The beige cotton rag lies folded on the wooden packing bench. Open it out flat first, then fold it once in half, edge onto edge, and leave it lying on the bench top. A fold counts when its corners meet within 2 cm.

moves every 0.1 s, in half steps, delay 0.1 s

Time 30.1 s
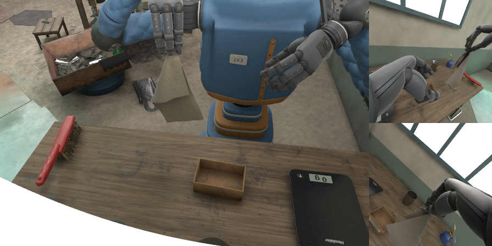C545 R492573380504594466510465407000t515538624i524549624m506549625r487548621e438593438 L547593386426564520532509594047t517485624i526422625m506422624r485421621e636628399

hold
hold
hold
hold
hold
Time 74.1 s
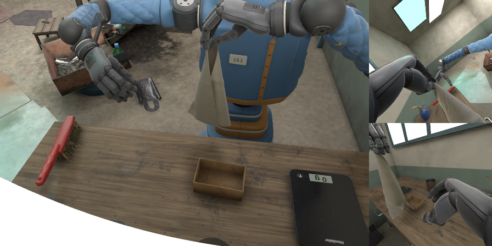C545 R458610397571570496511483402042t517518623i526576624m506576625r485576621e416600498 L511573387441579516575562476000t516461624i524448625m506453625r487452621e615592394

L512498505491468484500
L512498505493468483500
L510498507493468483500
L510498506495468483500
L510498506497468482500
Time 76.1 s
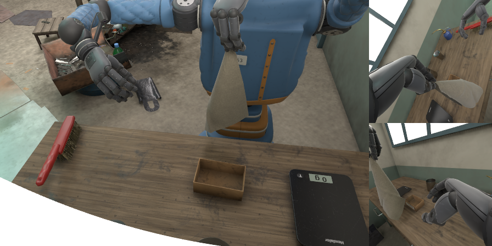C545 R458610397571570496511483402042t517518623i526576624m506576625r485576621e416600498 L523576387518598488565498576000t516460624i524448625m506454624r487452621e608546416

L512502499513468488500
L512500499517468493500
L512500499517468495500
L512500499517468495500
L512502499517468495500
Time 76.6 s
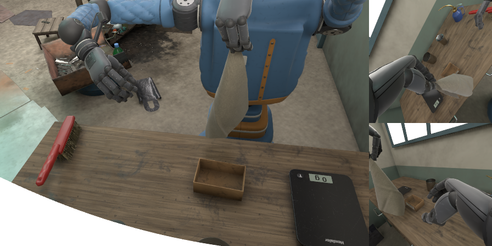C545 R458610397571570496511483402042t517518623i526576624m506576625r485576621e416600498 L525576386527596509539481590000t516460624i524448625m506454624r487452621e598546419

L512502497517470495500
L512502497518470497500
L512500499518468497500
L512500499516468500500
L510500499516468504500
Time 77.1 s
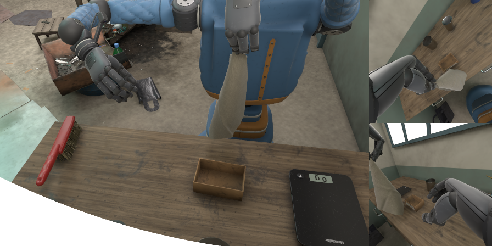C545 R458610397571570496511483402042t517518623i526576624m506576625r485576621e416600498 L528577386523591533510464593000t516460624i524448625m506454624r487452621e589550420

L508500500516468506500
L506498500517468508500
L506498500515468508500e487510499
L508500500515468508500e492502502
L509500502515468508500e496502501
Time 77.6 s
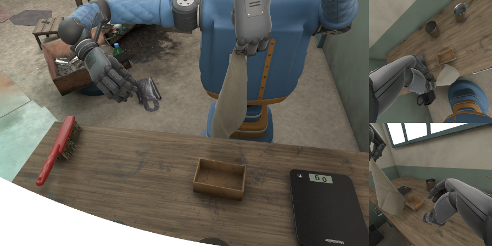C545 R458610397571570496511483402042t517518623i526576624m506576625r485576621e416599498 L528577386504586552484450585000t516460624i524448625m506454624r487452621e586553419

L509500502515468508500e499504498
L508498500517468510500e502508493
L507498502515470508500e506506490
L505500503507482504500
L505500503502494501500
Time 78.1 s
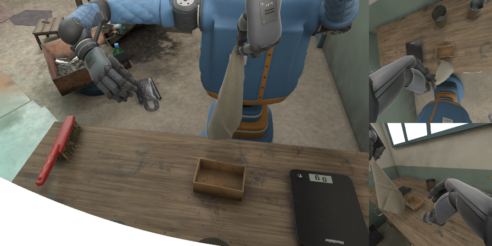C545 R458610397571570496511483402042t517518623i526576624m506576625r485576621e416599498 L528577386482577561466437569000t516460624i524448625m506454624r487452621e588552418

hold
hold
hold
hold
hold
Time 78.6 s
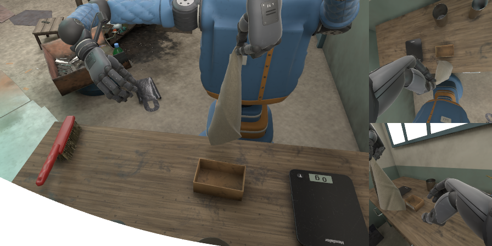C545 R458610397571570496511483402042t517518623i526576624m506576625r485576621e416599498 L528577386481576562465436569000t516460624i524448625m506454624r487452621e588553417

hold
hold
hold
hold
hold
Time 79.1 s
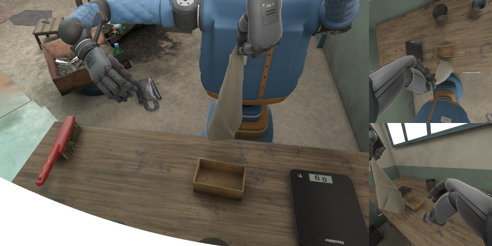C545 R458610397571570496511483402042t517518623i526576624m506576625r485576621e416599498 L528577386481576562465436569000t516460624i524448625m506454624r487452621e588553417

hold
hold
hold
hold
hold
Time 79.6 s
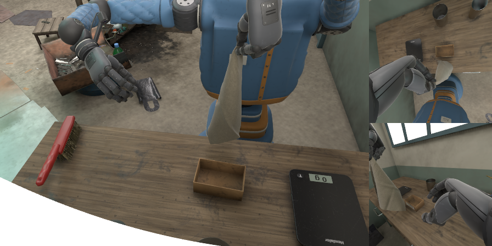C545 R458610397571570496511483402042t517518623i526576624m506576625r485576621e416599498 L528577386481576562465436569000t516460624i524448625m506454624r487452621e588553417

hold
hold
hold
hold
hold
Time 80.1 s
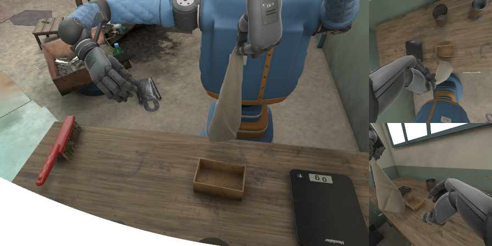C545 R458610397571570496511483402042t517518623i526576624m506576625r485576621e416599498 L528577386481576562465436569000t516460624i524448625m506454624r487452621e588553417

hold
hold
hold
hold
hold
